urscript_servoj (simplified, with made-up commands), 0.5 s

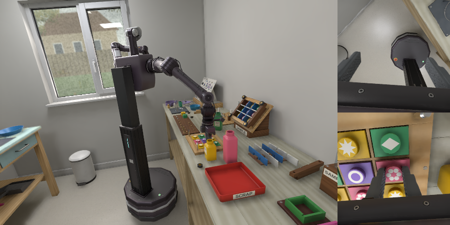R joints 87 131 -136 74 -44 13 -97, -58 -668 37, -1 1 -100, -71 -71 0, 28. L joints -28 138 40 110 -75 39 144, 443 255 406, 0 0 -100, 0 -100 0, 110. Torso joints 870. Base. Camera -939 -1085 552, 74 60 -30, 60 -79 -10
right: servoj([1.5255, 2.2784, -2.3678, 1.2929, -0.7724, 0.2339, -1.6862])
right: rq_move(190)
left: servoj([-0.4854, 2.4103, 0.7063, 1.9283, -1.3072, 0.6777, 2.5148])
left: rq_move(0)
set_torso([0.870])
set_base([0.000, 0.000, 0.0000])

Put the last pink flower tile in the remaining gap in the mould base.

right: servoj([1.5359, 2.2762, -2.3827, 1.2883, -0.7648, 0.2300, -1.6852])
right: rq_move(201)
set_base([0.000, 0.000, -0.0001])
